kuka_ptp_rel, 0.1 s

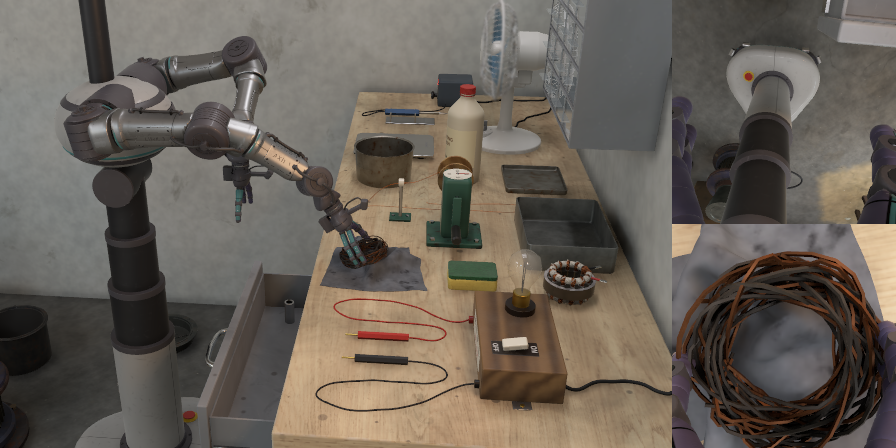R joints 101 5 18 49 -48 -23 127, 550 -178 206, 57 -5 -82, -9 -100 0, 83, tips 0 -50 95, 8 48 96, -8 50 96. L joints 107 1 61 101 104 59 1, 274 -28 214, 0 0 -100, 0 -100 0, 83, tips 0 50 96, 8 -49 97, -8 -49 97. Torso joints 400. Camera 643 -1623 968, -9 89 -44, 99 10 0

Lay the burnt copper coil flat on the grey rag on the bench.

R: PTP_REL {A1 -1.31, A2 0.01, A3 0.09, A4 -1.19, A5 0.13, A6 0.25, A7 -0.44}
R: GRIP(73.1)
